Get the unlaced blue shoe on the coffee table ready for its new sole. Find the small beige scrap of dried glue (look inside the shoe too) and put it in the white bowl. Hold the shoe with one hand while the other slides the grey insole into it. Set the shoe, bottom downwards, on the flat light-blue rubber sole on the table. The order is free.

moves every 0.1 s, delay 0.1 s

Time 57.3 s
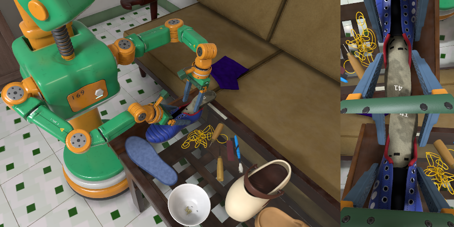C549 R511694418567560544555500417073e428659363 L519682420482597484442502581056e502633472

L508480506496504508500
L506485505497504506500
L503492503499502503500
hold
L499500500
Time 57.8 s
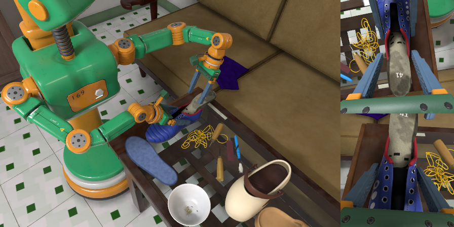C549 R511694418567560544555500417073e428659363 L522674422469593480446500584056e505633468

L499500500500500500500
hold
hold
L500500500500500500460
L500499500500500500460
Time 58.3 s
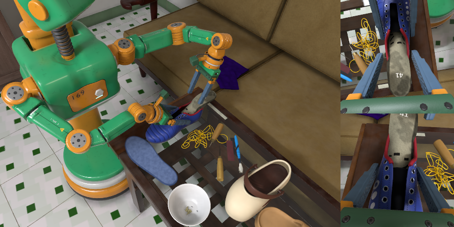C549 R511694418567560544555500417073e428659363 L522674422469593480446500584050e505633468

L499499500500500500460
L499500500500500500471
hold
hold
L499501500
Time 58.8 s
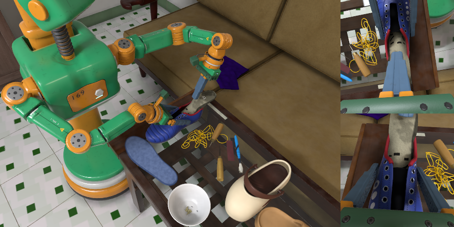C549 R511694418567560544555500417073e428659363 L522674422469593480446500584000e505633468

L499509500
L500518500
L499524500
L498526499
L497525499499500500500
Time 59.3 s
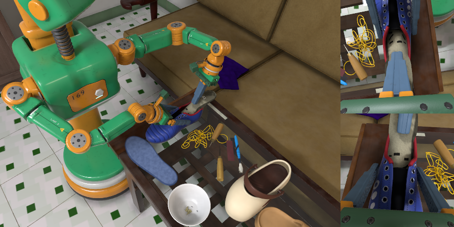C549 R511694418567560544555500417073e428659363 L522683422469593481446500584000e504634469

L496523499499499501500
L496521498499499502500
L496521498499500502500
L497519498498500502500
L497515499498500502500
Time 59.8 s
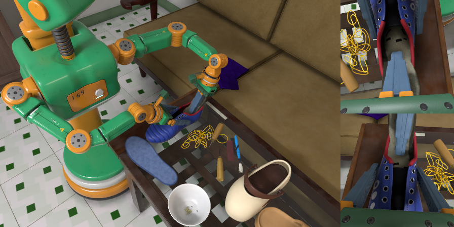C549 R511694418567560544555500417073e428659363 L520695421466591479446499584000e504635469

L498509499
hold
hold
hold
L500501500
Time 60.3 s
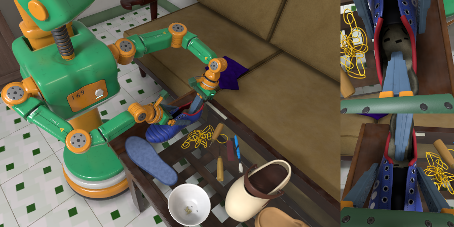C549 R511694418567560544555500417073e428659363 L520698421464591478446500584000e504636469

L500503500
L499504500
L499505500
L500505500
R500500500 L500499500
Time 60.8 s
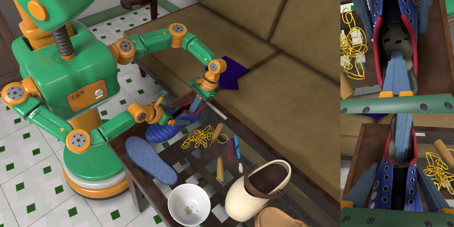C549 R511694418567560544555500417073e428659363 L519700421465591478446500584000e504636469

hold
hold
hold
hold
hold
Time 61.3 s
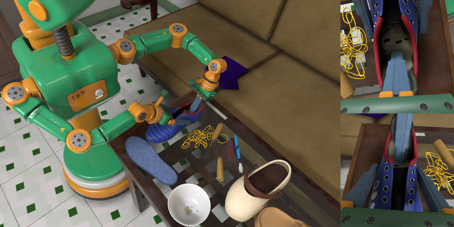C549 R511694418567560544555500417073e428659363 L520699421464591478446500584000e504636469

L499500500499500500500
L498501500499500501500
L495501498499500501500
L491501495498500502500
L489500493498500503500
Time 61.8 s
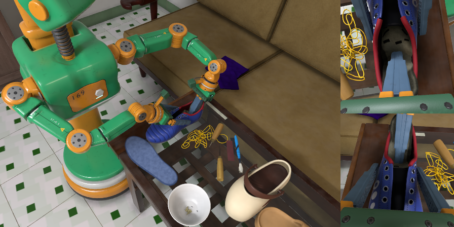C549 R511694418567560544555500417073e428659363 L518700420463590477446500584000e504636469

L489500493499500503500
L489500493498500502500
L488499493498500502500
L488499493498500503500
L489500493498500503500
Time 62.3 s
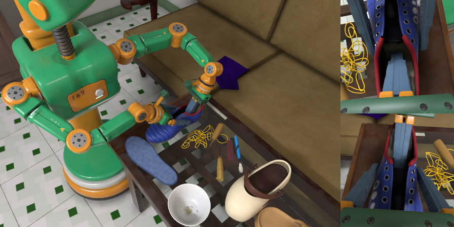C549 R511694418567560544555500417073e428659363 L513700416459588474446500584000e504636469

L489500493498500502500
L491498494499500502500
L496493498500500500500
L501487501502500497500
L506481505503500495500
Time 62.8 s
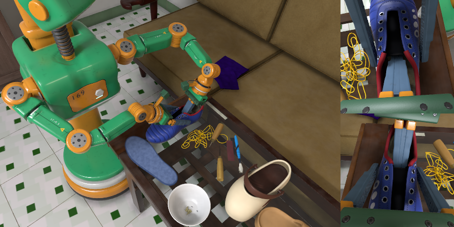C549 R511694418567560544555500417073e428659363 L509697414459587474446500584000e504635470

L510478507504500494500
L515479511505500493500
L518483513505500493500
L517488512504500494500
L513491509503500495500
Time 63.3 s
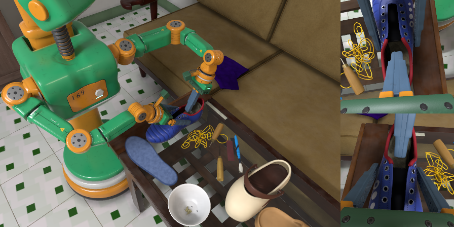C549 R511694418567560544555500417073e428659363 L517687419469593480446500584000e503634471

L507495505502500497500
L502498502
hold
hold
L500506501
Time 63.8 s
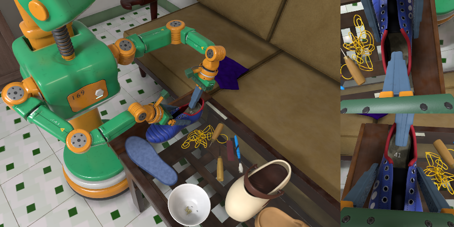C549 R511694418567560544555500417073e428659363 L520686421472594482446500584000e503633471

L501513502
L501518503
L501520504
L501520503499500500500
L501519503
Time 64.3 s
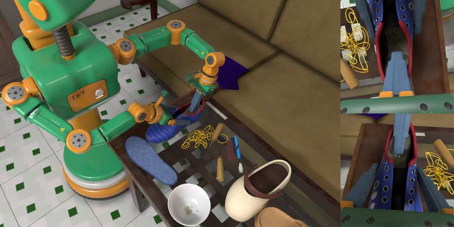C549 R511694418567560544555500417073e428659363 L520694422471594482446500584000e503634471

L500515502500500500500
L499510501
R499500500
L499502501500500500500
L496501498499500502500
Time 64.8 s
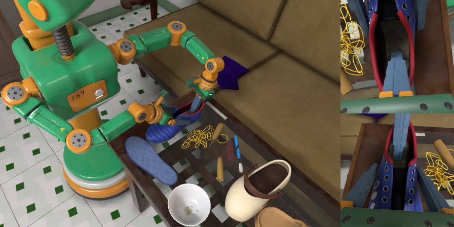C549 R511694418567560544556500417073e428659363 L521700423471594482446500584000e503635470

L492500494497500504500
L490500492496500504500
L490499491497500504500
L490499491497500505500
L490499491497500505500
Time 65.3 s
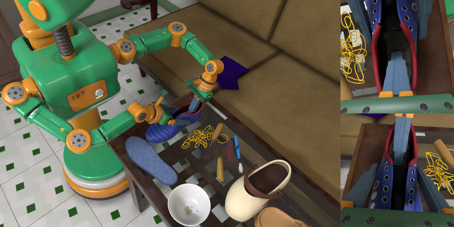C549 R511694418567560544555500417073e428659363 L517700419465591478446500584000e504635470

L490499492497499504500
L491498492497500503500
L496490497499500500500
L502482502502500497500
L507476507504500494500
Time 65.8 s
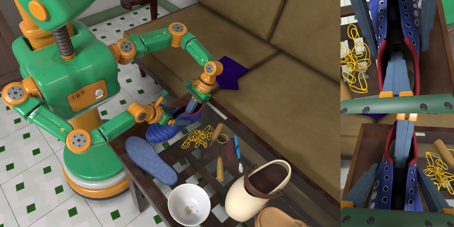C549 R511694418567560544555500417073e428659363 L513697416461589475446500584000e504636469

L511473510506500492500
L513476511506500492500
L512483510505500493500
L507491507
hold
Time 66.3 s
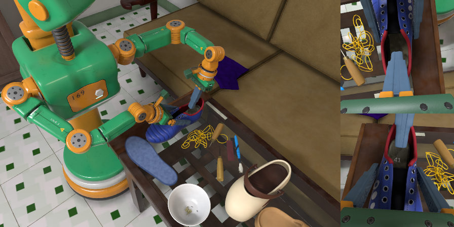C549 R511694418567560544555500417073e428659363 L520686421473595483446500584000e503633471

hold
hold
hold
L503506502504498501500
L506512504508496503500
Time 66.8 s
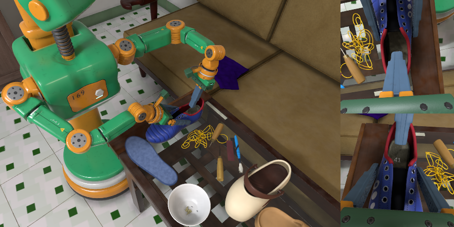C549 R511694418567560544555500417073e428659363 L520686422473595483446499584000e503633471

L504518505507496503500
L501521504504498502500
L499521503501499501500
L498520502
L498516502500499500500
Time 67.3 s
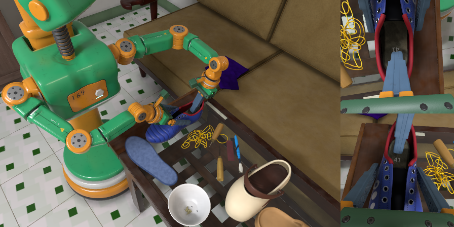C549 R511694417567560544555500417073e428659363 L521697424469594490442490581000e505637467

L499511501
hold
L500503500
L497502497498501500500
L495501494495502500500
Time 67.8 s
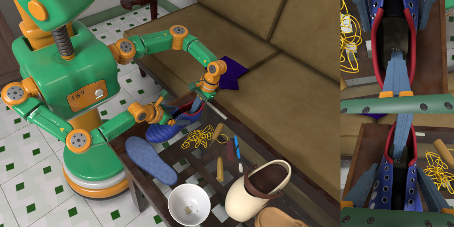C549 R511694417567560544555500417073e428659363 L521700424469595490442490581000e505637467

L494500492493502501500
L493500491494503500500
L493500491494503500500
L494500491494502500500
L496500494
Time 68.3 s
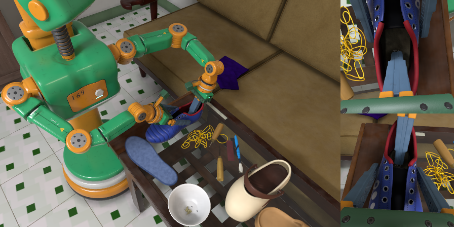C549 R511694417567560544555500417073e428659363 L518700419468593481446499584000e504636469

hold
L499500499499500500500
hold
L499500500
L499499500
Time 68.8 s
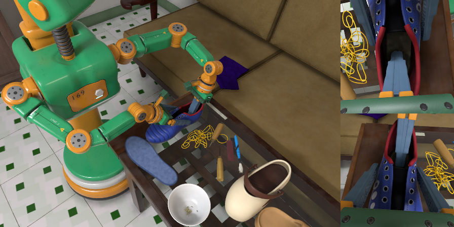C549 R511694417567560544555500417073e428659363 L518700419468593479446500584000e504636469

L499494501
L500487501501500499500
L502480503501500498500
L503476504501500498500
L504472505502500498500
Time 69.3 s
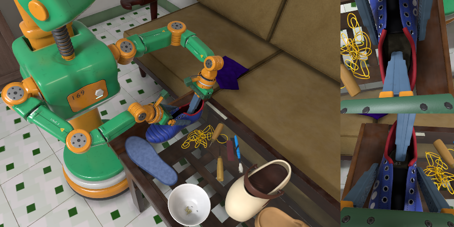C549 R511694418567560544555500417073e428659363 L518694419470593480446501584000e503635470

L505471505502500498500
L505475505502500498500
L503481504
L501489502501501499500
hold
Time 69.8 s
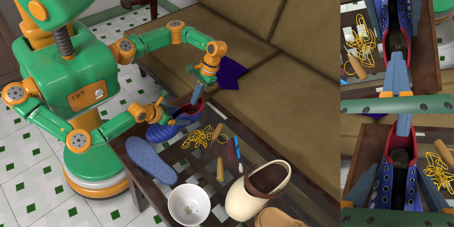C549 R511694418567560544555500417073e428659363 L521681422474595483446500584000e504633470

L499500500500500500500
hold
hold
L497507499499500501500
L494514497499500502500
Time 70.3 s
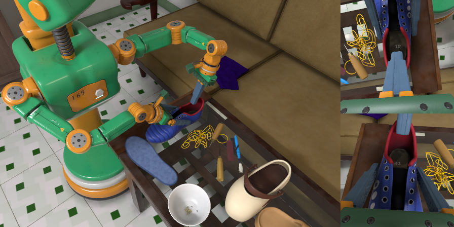C549 R511694418567560544555500417073e428659363 L521681422473595483446500584000e504633470

L491521495498500503500
L490524494497500504500
L491523495497500504500
L491520495497500504500
L491518495497500504500
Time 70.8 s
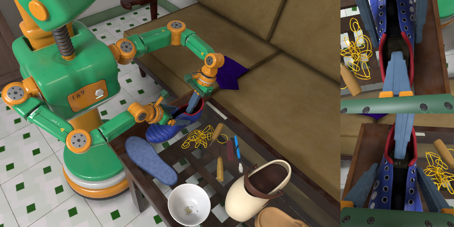C549 R511694418567560544555500417073e428659363 L516694419466592479446500584000e503634470

L492516495497500504500
L495512497
L496509498
L495504497499499500500
L494501496498499502500
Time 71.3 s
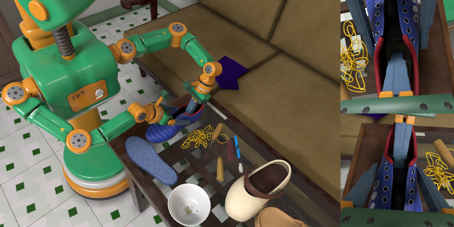C549 R511694418567560544555500417073e428659363 L513700417462589476446500584000e504636470

L493500495498500503500
L492500495498500503500
L491500495498500502500
L492500496499500502500
L495500497499500502500
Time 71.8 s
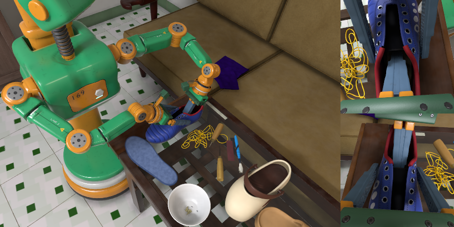C549 R511694418567560544555500417073e428659363 L510700415459587473446500584000e504636470

L498499499
L501492501501500498500
L504483502502500496500
L507477505503500495500
L511475508504500494500
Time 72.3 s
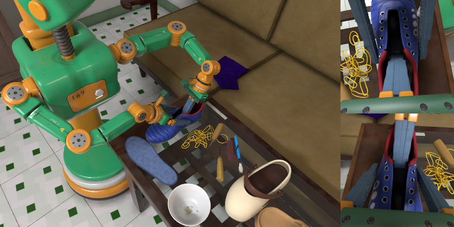C549 R511694418567560544555500417073e428659363 L511695415461588474446500584000e503635470

L516473511505501493500
L519474513505501493500
L517478513504500494500
L514483511504500495500
L508491506503500497500
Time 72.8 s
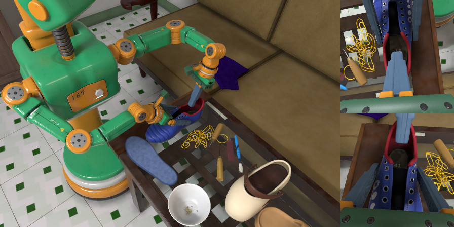C549 R511694418567560544555500417073e428659363 L519682421472594481446501584000e503633470

L502497502
hold
hold
L502492501
L504484503500500499515
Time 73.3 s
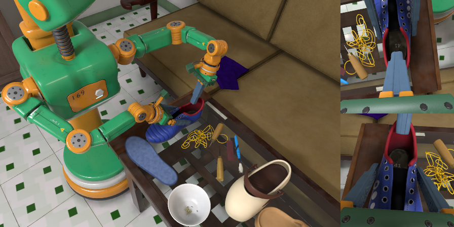C549 R511694418567560544555500417073e428659363 L521680422473595483446500584000e504633470

L506482504
L507484505
L507486505501500499500
L507486505501500498525e503498493
R499498500 L507488504501501498500e504497493
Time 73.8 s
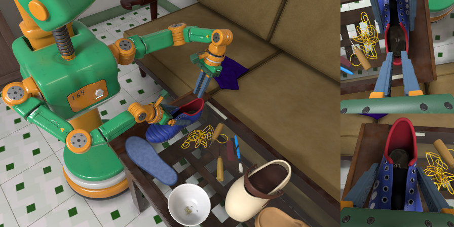C549 R511694418567560544555500417073e428659363 L525671424475595483446500584025e505634467

R499494500e501498500 L508491506502501498500e501489497
R499491500e502498499 L508493506502500498500e500487498
R499490501e502497498 L509492508501499497520e500486500
R498485498500501499500 L512489510502499497500e499487498
R497477494500504500500 L514488511502499496500e500485496
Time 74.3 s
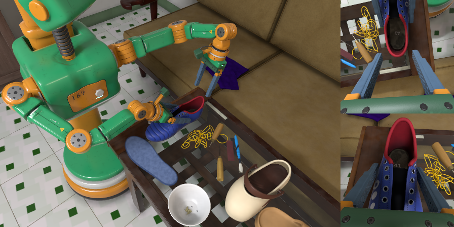C549 R511689417567560544555499416073e428657362 L530667428478596486446500584060e506628465

R496479487500509500500 L510492508502500497500e499489497
R495489479500514500500 L504497504501500498500
R494496474500517500500
R494499472500518500500
R494500472500519500500
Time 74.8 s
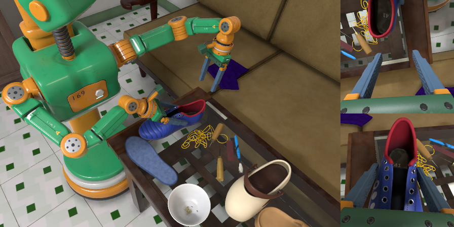C549 R509683407575560528535500406073e426657358 L533665430480597487446500584060e506625464

R493500472500519500500
R492501472499519500500
R492501472499519500500
R490501473500520500500
R489501473500520500500e500497498
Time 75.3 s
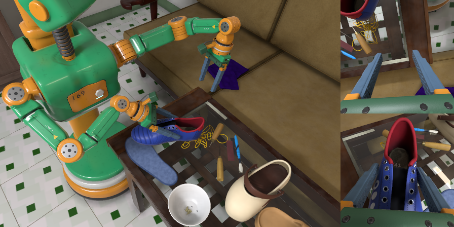C549 R505683393580559501501500400073e423661356 L533665430480597487446500584060e506625464

R488502474500519501500e504485493
R487503474500519501500e506480492
R486503474500519501500e506483495
R485503475499519500500e506487498
R484503475499520500500e505492501
